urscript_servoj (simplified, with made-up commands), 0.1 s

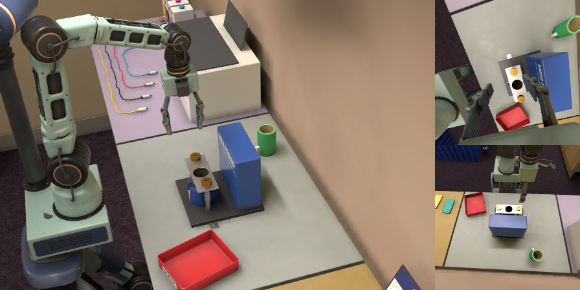R joints 10 -3 25 115 1 68 105, 369 93 247, 0 0 -100, 100 -1 0, 79. Torso joints 332. Base. Camera 110 -1371 1279, 19 78 -60, 96 -27 -5
servoj([0.1829, -0.0566, 0.4346, 2.0116, 0.0253, 1.1845, 1.8267])
rq_move(109)
set_torso([0.332])
set_base([0.000, 0.000, 0.0000])

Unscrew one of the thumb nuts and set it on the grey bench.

servoj([0.1841, -0.0470, 0.4375, 2.0159, 0.0213, 1.1720, 1.8903])
rq_move(168)
